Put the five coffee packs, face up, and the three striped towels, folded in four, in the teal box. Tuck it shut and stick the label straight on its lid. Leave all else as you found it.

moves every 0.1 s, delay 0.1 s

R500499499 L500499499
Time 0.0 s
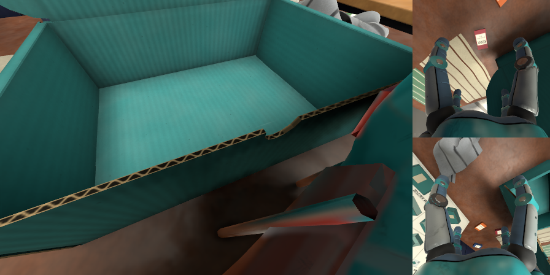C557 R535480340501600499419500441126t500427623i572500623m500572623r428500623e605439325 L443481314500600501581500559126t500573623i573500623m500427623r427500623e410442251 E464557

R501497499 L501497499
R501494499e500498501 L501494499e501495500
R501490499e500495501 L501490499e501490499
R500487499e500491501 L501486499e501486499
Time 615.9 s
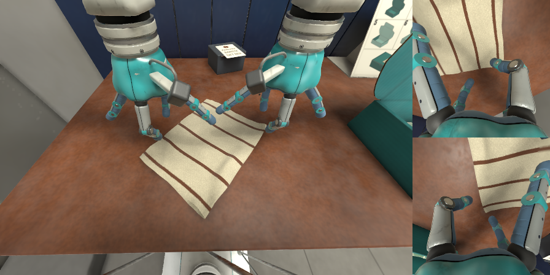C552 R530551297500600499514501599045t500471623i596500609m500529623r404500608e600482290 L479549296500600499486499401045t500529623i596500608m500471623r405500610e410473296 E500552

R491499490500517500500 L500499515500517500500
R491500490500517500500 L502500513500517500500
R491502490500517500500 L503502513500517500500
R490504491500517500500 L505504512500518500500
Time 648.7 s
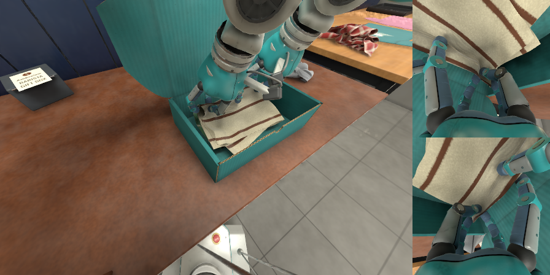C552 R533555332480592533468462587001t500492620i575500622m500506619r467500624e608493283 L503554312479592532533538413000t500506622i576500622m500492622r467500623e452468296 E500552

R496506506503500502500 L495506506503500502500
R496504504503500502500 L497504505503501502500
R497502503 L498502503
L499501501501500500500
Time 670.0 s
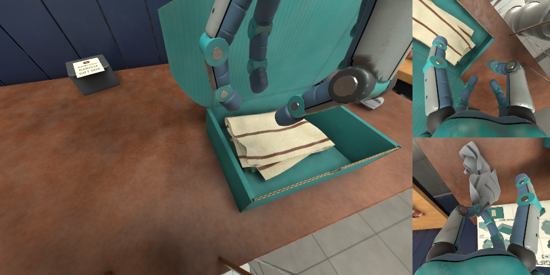C552 R616515348507597523426490567000t500494623i575500622m500507622r424500622e634462265 L515519274500600500522500403029t500525623i576500622m500482623r467500623e447451297 E500552

R500469495505495497500
R500469495505495497500
R501469495506495497500
R501469495506496496500
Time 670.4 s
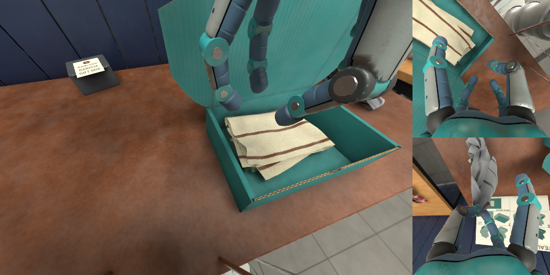C552 R617501347509594532421488560000t500494623i575500622m500507622r424500622e636456261 L515519274500600500522500403029t500525623i576500622m500482623r467500623e447451297 E500552

R501470494506496496500e504485489
R500469494506495496500
R500469494506495495500
R500470494507496495500
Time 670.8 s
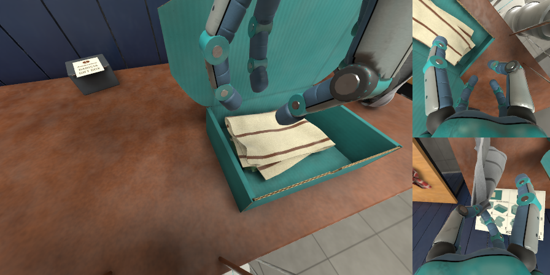C552 R617488345513590541416488553000t500494623i575500622m500507622r424500622e638450256 L515519274500600500522500403029t500525623i576500622m500482623r467500623e447451297 E500552

R500470494507496495500
R500469493507495495500
R500469493507496495500
R500470493507496495500
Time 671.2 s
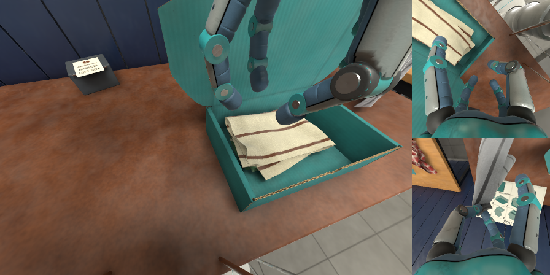C552 R617475343516584552412489546000t500494623i575500622m500507622r424500622e639446251 L515519274500600500522500403029t500525623i576500622m500482623r467500623e447451297 E500552

R499470493507496495500
R499470493507496495500
R499471493507496495500
R499475493506496495500
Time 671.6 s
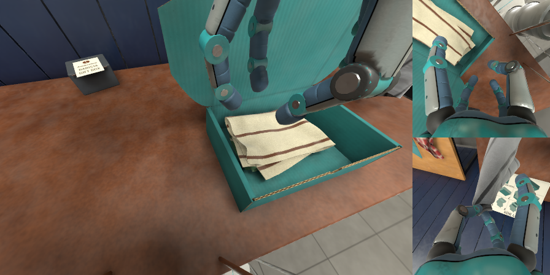C552 R617462341519577561408491539000t500494623i575500622m500507622r424500622e640443247 L515519274500600500522500403029t500525623i576500622m500482623r467500623e447451297 E500552

R499480494505497496500
R499484496504498497500
R500489497
R500495498
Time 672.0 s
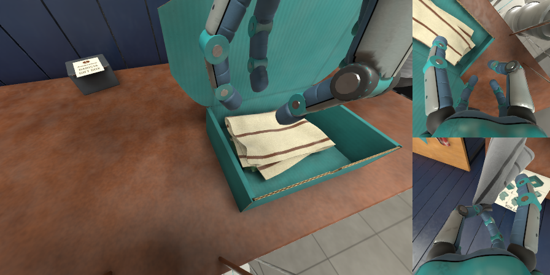C552 R617454339521571567407494535000t500494623i575500622m500507622r424500622e640442245 L515519274500600500522500403029t500525623i576500622m500482623r467500623e447451297 E500552

hold
hold
hold
hold
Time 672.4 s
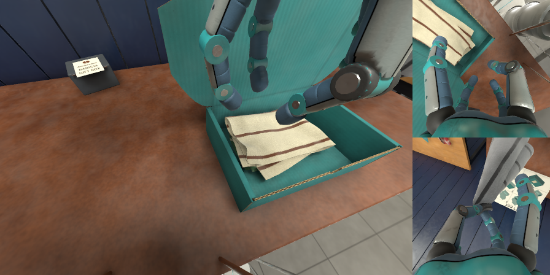C552 R617453339521571567407494535000t500494623i575500622m500507622r424500622e640442245 L515519274500600500522500403029t500525623i576500622m500482623r467500623e447451297 E500552

hold
hold
R499499499
hold
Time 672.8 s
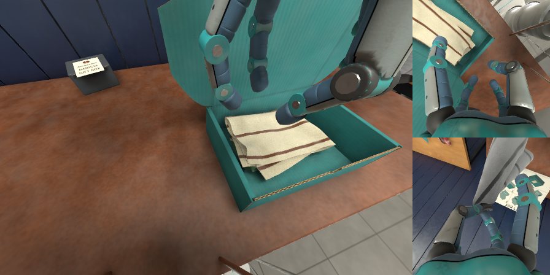C552 R617453339521571567407494535000t500494623i575500622m500507622r424500622e640442245 L515519274500600500522500403029t500525623i576500622m500482623r467500623e447451297 E500552

R500499499
hold
hold
B499500493
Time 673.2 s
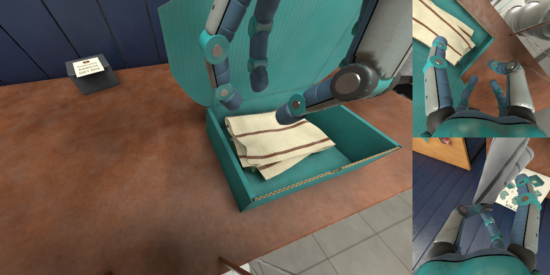C552 R617453339521571567407494535000t500494623i575500622m500507622r424500622e640442245 L515519274500600500522500403029t500525623i576500622m500482623r467500623e447451297 E500552

B497500481
B494500465
R502497496501500500500 B492499452
B491498442
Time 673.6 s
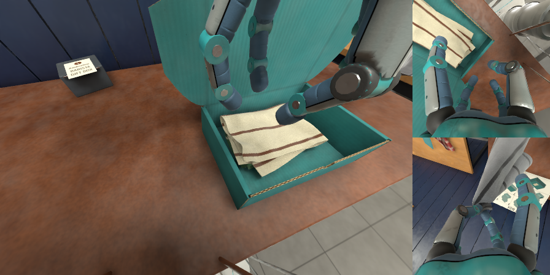C552 R617453339521571567407494535000t500494623i575500622m500507622r424500622e641442241 L515519273500600500522500403029t500525623i576500622m500482623r467500623e449451297 E500552

R500499499 B489496433
R500500500 B489495425
L501499499 B489493420
B488491421
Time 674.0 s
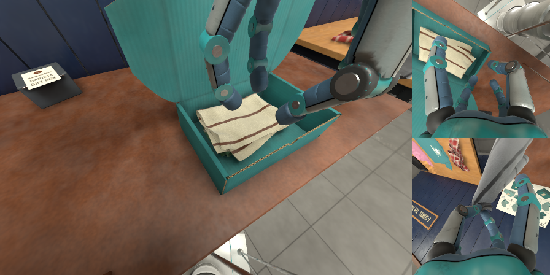C552 R617453339521571567407494535000t500494623i575500622m500507622r424500622e641442241 L515519274500600500522500403029t500525623i576500622m500482623r467500623e449451297 E500552

L500499500 B489489422
R500498499 B492488424
B494486437
B496484455
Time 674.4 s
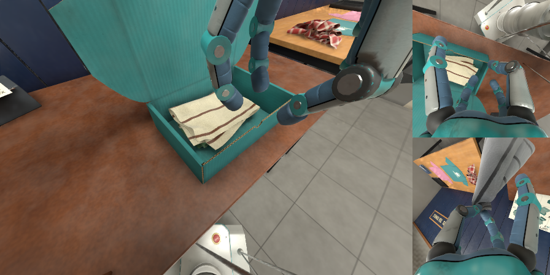C552 R617453339521571568407494535000t500494623i575500622m500507622r424500622e641442242 L515519273500600500522500403029t500525623i576500622m500482623r467500623e449451297 E500552

R497499501 B499483471
B497482485
R499499502 B489481490
B478482475
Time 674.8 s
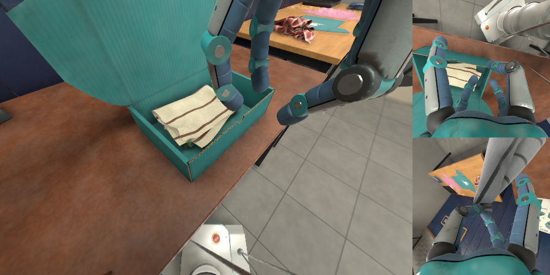C553 R617454339521571567407494535000t500494623i575500622m500507622r424500622e640442243 L515519273500600500522500403029t500525623i576500622m500482623r467500623e447451295 E500552

R501495493 B467484454
B458486441
R501498496 B450486432
B443487425
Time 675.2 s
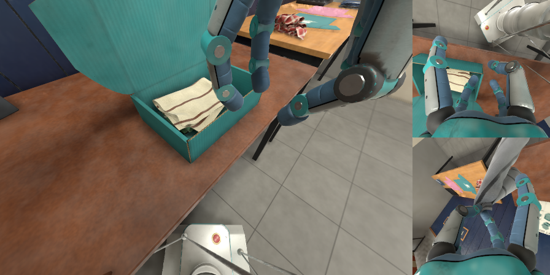C552 R617453339521571568407494535000t500494623i575500622m500506622r424500622e641442239 L515519273500600500522500403029t500525623i576500622m500482623r467500623e449451295 E500552

R500499499 B438487421
R501498497 B435487419
B435486419
B436486419
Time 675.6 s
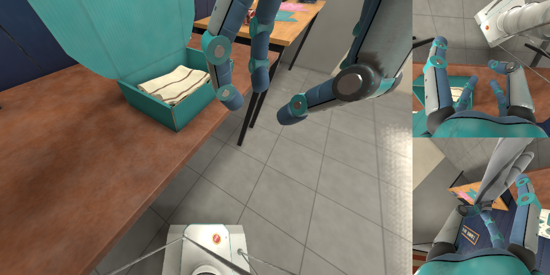C552 R617453339521571568407494535000t500493623i575500622m500506622r424500622e641442238 L515519274500600500522500403029t500525623i576500622m500482623r467500623e449451295 E500552

B439486420
B445486425
B453485432
R499500503 B461484439
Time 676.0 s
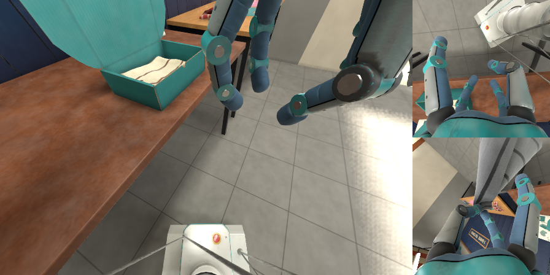C552 R617453338521571568407494535000t500493623i575500622m500506622r424500622e641442241 L515519274500600500522500403029t500525623i576500622m500482623r467500623e449451296 E500552

B471484447
B482484456
R499499502
hold
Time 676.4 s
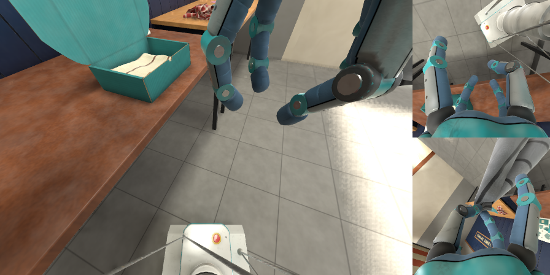C552 R617453339521571568407494535000t500493623i575500622m500506622r424500622e641442243 L515519274500600500522500403029t500525623i576500622m500482623r467500623e449451298 E500552

R499500502
hold
L499498498
R501498498
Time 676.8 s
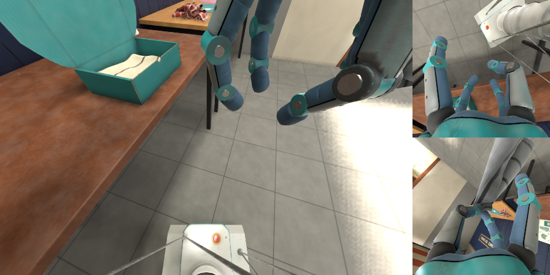C552 R617453339521571567407494535000t500493623i575500622m500506622r424500622e641442245 L515519274500600500522500403029t500525623i576500622m500482623r467500623e448451297 E500552

hold
hold
R499498499
hold
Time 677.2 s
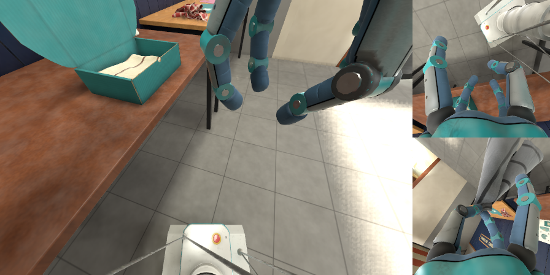C552 R617453339521571567407494535000t500493623i575500622m500506622r424500622e641442245 L515519274500600500522500403029t500525623i576500622m500482623r467500623e448451297 E500552

B500500500
R500499499
hold
hold
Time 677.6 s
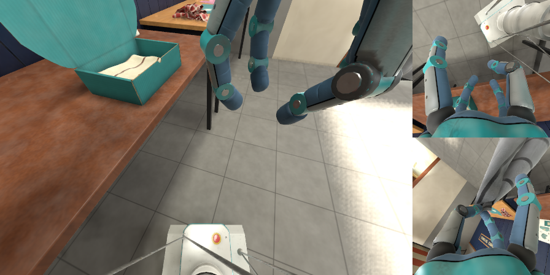C553 R617454339521571567407494535000t500493623i575500622m500506622r424500622e641442244 L515519274500600499522499403029t500525623i576500622m500482623r467500623e448450296 E500552

R501497495
hold
hold
hold
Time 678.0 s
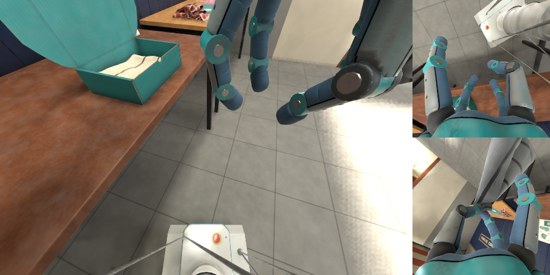C552 R617454339521571567407494535000t500493623i575500622m500506622r424500622e641442244 L515519274500600500522500403029t500525623i576500622m500482623r467500623e447451297 E500552

hold
hold
hold
R499498500
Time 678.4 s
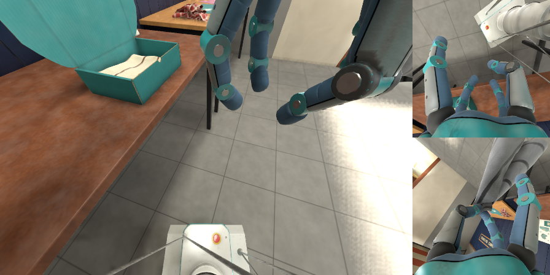C552 R617454339521571567407494535000t500493623i575500622m500506622r424500622e641442244 L515519274500600500522500403029t500525623i576500622m500482623r467500623e447451297 E500552

hold
R500498499
hold
hold
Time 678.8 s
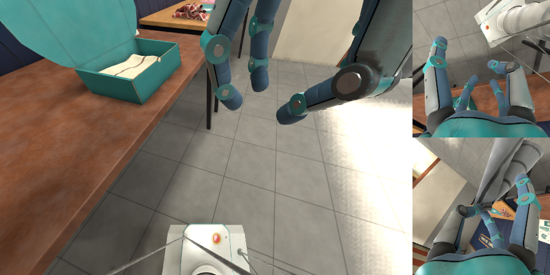C552 R617453339521571567407494535000t500493623i575500622m500506622r424500622e640442245 L515519274500600500522500403029t500525623i576500622m500482623r467500623e447451297 E500552

hold
hold
hold
hold
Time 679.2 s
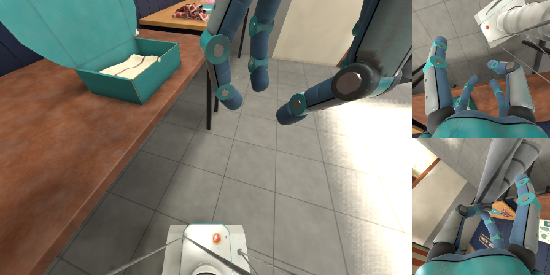C552 R617453339521571567407494535000t500493623i575500622m500506622r424500622e640442245 L515519274500600500522500403029t500525623i576500622m500482623r467500623e447451297 E500552

hold
hold
hold
hold
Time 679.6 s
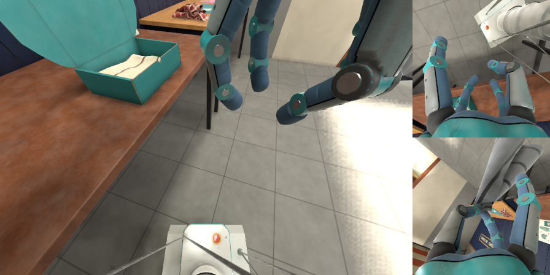C552 R617454339521571567407494535000t500493623i575500622m500506622r424500622e640442245 L515519274500600500522500403029t500525623i576500622m500482623r467500623e447451297 E500552

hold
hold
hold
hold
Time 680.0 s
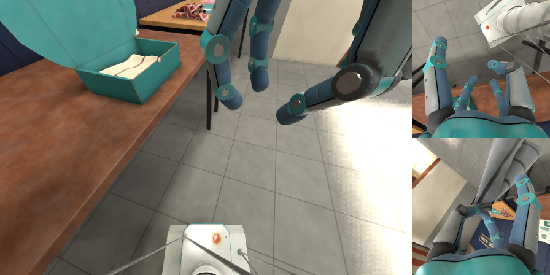C552 R617453339521571567407494535000t500493623i575500622m500506622r424500622e640442245 L515519274500600500522500403029t500525623i576500622m500482623r467500623e447451297 E500552

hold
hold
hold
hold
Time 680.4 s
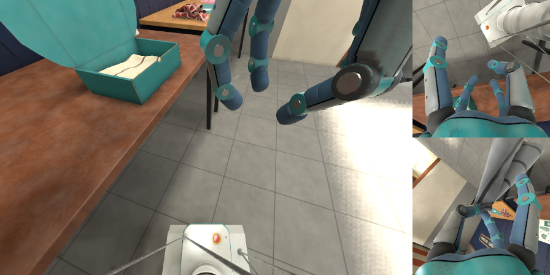C552 R617453339521571567407494535000t500493623i575500622m500506622r424500622e640442245 L515519274500600500522500403029t500525623i576500622m500482623r467500623e447451297 E500552

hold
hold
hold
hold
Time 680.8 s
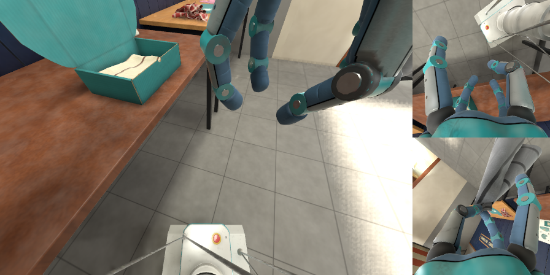C552 R617453339521571567407494535000t500493623i575500622m500506622r424500622e640442245 L515519274500600500522500403029t500525623i576500622m500482623r467500623e447451297 E500552

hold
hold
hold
R495498498 L497500504500499500500t500498500i511500494m500495500r490500502
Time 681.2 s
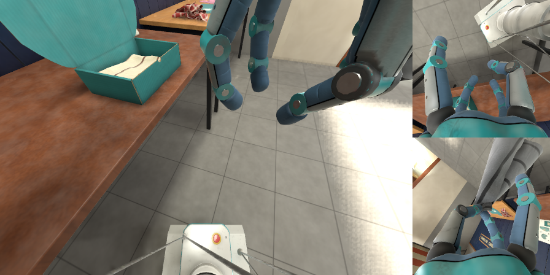C552 R617453339521571567407494535000t500493623i575500622m500506622r424500622e640442245 L515519274500600500522500403029t500525623i576500622m500482623r467500623e447451297 E500552

R490498496500499501500 L493501508501497500500t500507500i521500486m500487500r440500488
R485498495501497501500 L489502513501495499500m500487500r445500490
R482498494501497501500 L487502517501494499500i510500492r460500487
R477498493500497502500 L484503521501493498500i504500496r485500491
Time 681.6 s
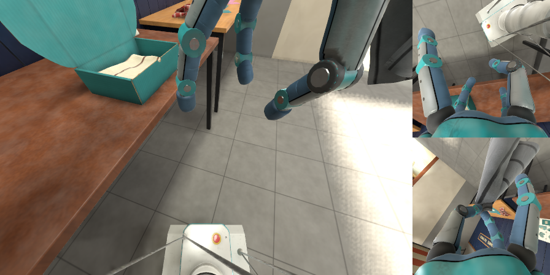C552 R612453338518570569406493533000t500493623i575500622m500506622r424500622e640442245 L511520278501600501528500404045t500530623i594500611m500471623r417500618e442451298 E500552

R473498492500496503500 L482503524502492498500r491500493
R472498491501496503500 L481503524502491497500r493500495
R471498491501496503500 L481503523502491496500r495500496
R470498490500495503500 L481502523502492496500
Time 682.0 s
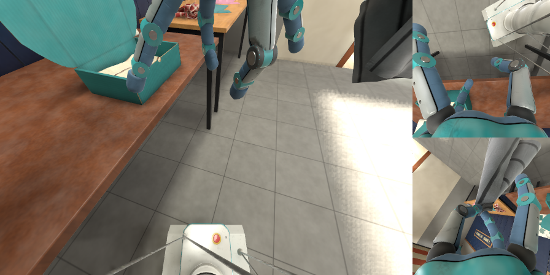C552 R600453335512570570405488528000t500493623i575500622m500506622r424500622e639442248 L504521289505600503540501408049t500531623i596500608m500469623r405500609e430453299 E500552

R470498491500495502500 L481502522502492496500
R470498491500496502500 L482502521503493496500i500500501
R470498490500496503500 L482502518503494495500
R470498490500496503500 L482501516503494495500
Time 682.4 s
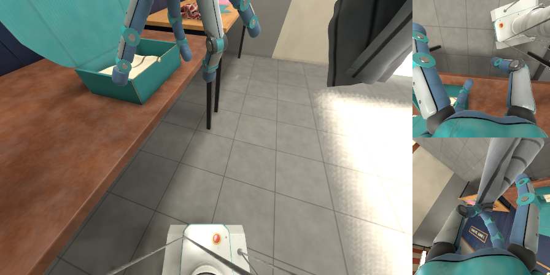C552 R586453331504571571403485521000t500493623i575500622m500506622r424500622e637441252 L496523299511599508550501413050t500531623i597500608m500469623r404500609e418454298 E500552

R470498490500496503500 L482501514503495495500
R470498490500495503500e493496511 L483500511503496494500
R471498490500495502500e492495511 L484499508503497494500
R471499490500496502500 L484499506504498494500
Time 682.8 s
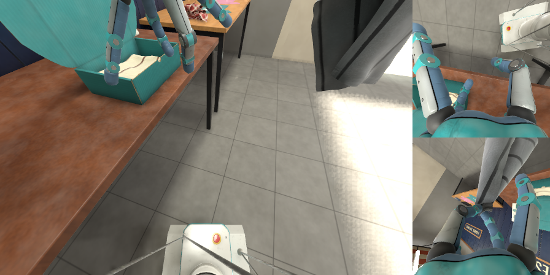C552 R573452327496571571403480514000t500493623i575500622m500506622r424500622e634440258 L488524305519597513556500417050t500531623i596500609m500469623r404500608e406456295 E500552

R470499490500496503500 L484499504504498493500i500500499
R470498491499495503500 L484498504504498492500
R470499490499495503500 L484498504504499492500i501500499
R470499490500496503500 L485498503505499492500
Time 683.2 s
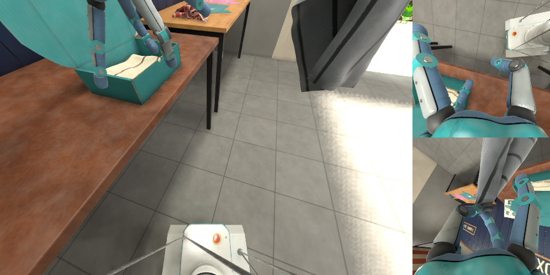C552 R559452323489571570403477508000t500493623i575500622m500506622r424500622e629439265 L481523308529594519558499419050t500531623i595500609m500469623r404500608e394458290 E500552

R471498490500496502500 L486497502505499491500
R471499490499496502500 L486497502505499489500
R470499490499495503500 L486497502506499489500
R471499490499495503500 L487497501506499489500
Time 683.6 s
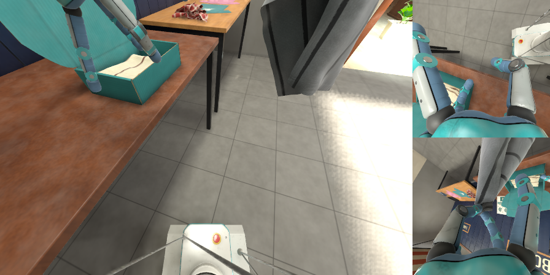C552 R546452319482571568404473502000t500493623i575500622m500506622r424500622e622438272 L475522310542587527559496419050t500531623i597500608m500469623r404500608e382461282 E500552

R473499490499496503500 L488496500506499488500
R474499490500496503500 L489495499506500488500
R474498491500496502500 L489496499505500489500
R475498491499496502500 L490496499505500489500e483503479
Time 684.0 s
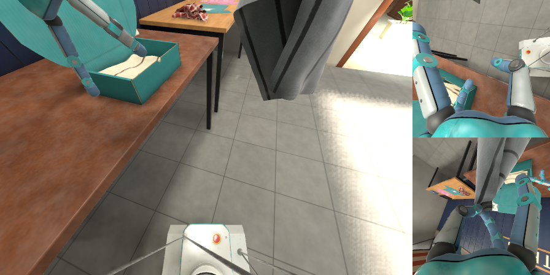C552 R533452315474570566405469496000t500493623i575500622m500506622r424500622e615437278 L471521310556575534559493419050t500531623i596500608m500469623r404500608e371464272 E500552

R476499492499497502500 L492496498506500488500
R479499492499497502500 L493496497505500490500
R483499493499497502500e489496505 L494496497504500492500
R488499495 L496496498504501494500
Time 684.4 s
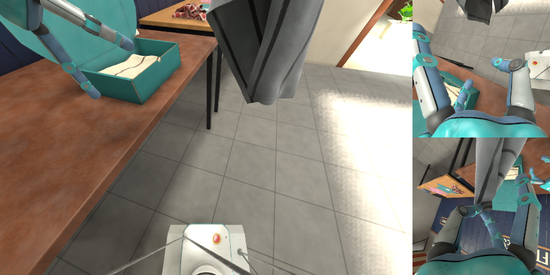C552 R523452312469571564406466492000t500493623i575500622m500506622r424500622e608435282 L467519310567563539557490419050t500531623i596500608m500469623r404500608e365466264 E500552

R491498496500499501500 L497497498503501495500
hold
hold
hold
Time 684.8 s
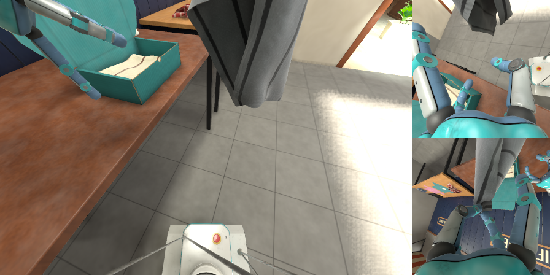C552 R520452311467571563407465491000t500493623i575500622m500506622r424500622e607435283 L466518309571557541556489418050t500531623i596500608m500469623r404500608e364467261 E500552

hold
hold
E500491
R500499499 E500468
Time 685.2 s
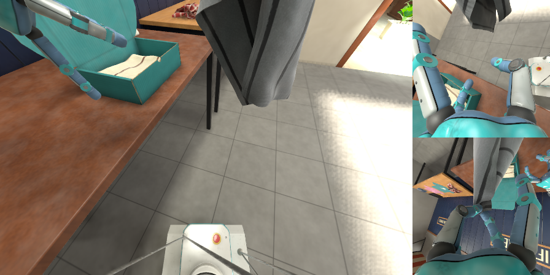C552 R520452311467571563407465491000t500493623i575500622m500506622r424500622e607435283 L466518309571557540556489418050t500531623i596500608m500469623r404500608e364467261 E500552

E500439
E500418
E500418
E500440
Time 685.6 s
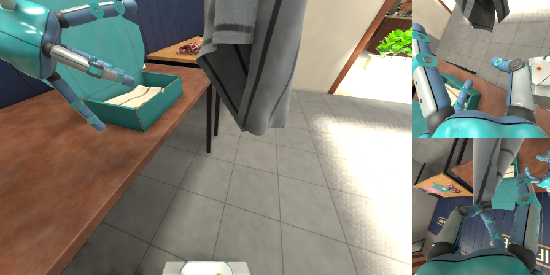C537 R520458309467571563407465491000t500493623i575500622m500506622r424500622e607441281 L466524307571557540556489418050t500531623i596500608m500469623r404500608e364473259 E500537

hold
hold
hold
hold
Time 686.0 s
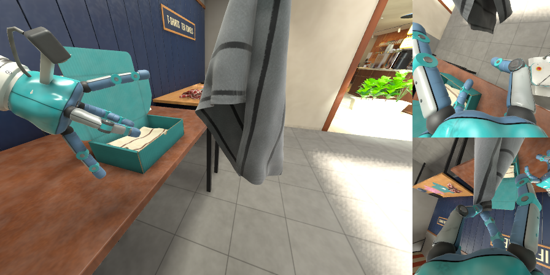C528 R520462308467571563407465491000t500493623i575500622m500506622r424500622e606444280 L466528306571557540556489418050t500531623i596500608m500469623r404500608e364476258 E500528

hold
hold
hold
hold
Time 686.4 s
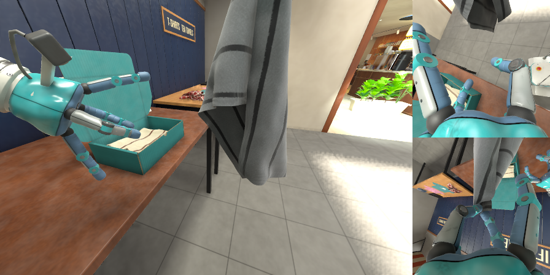C528 R520462308467571563407465491000t500493623i575500622m500506622r424500622e606444280 L466528306571557540556489418050t500531623i596500608m500469623r404500608e364477258 E500528

hold
hold
hold
hold
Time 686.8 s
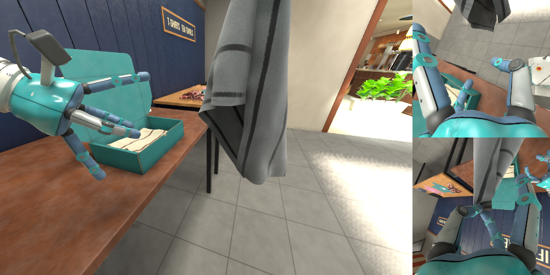C528 R520462308467571563407465491000t500493623i575500622m500506622r424500622e606444280 L466528306571557540556489418050t500531623i596500608m500469623r404500608e364477258 E500528

hold
hold
hold
hold
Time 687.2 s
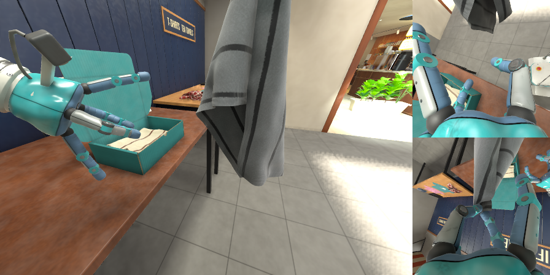C528 R520462308467571563407465491000t500493623i575500622m500506622r424500622e606444280 L466528306571557540556489418050t500531623i596500608m500469623r404500608e364477258 E500528

hold
hold
hold
B500500501
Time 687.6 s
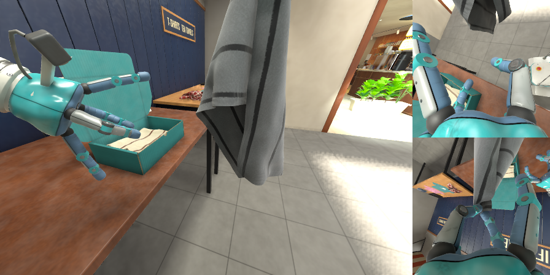C528 R520462308467571563407465491000t500493623i575500622m500506622r424500622e606444280 L466528306571557540556489418050t500531623i596500608m500469623r404500608e364477258 E500528

B500500505
B500500513
B500500521
B500501528
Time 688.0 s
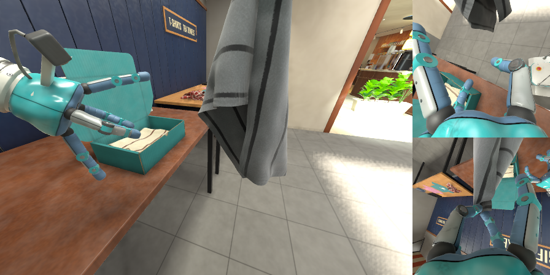C528 R520462308467571563407465491000t500493623i575500622m500506622r424500622e606444281 L466528306571557540556489418050t500531623i596500608m500469623r404500608e363476257 E500528

B500502535
R499499500 L499499499 B500503541
R499499501500499500500 B500504547
R499499500 B500505553
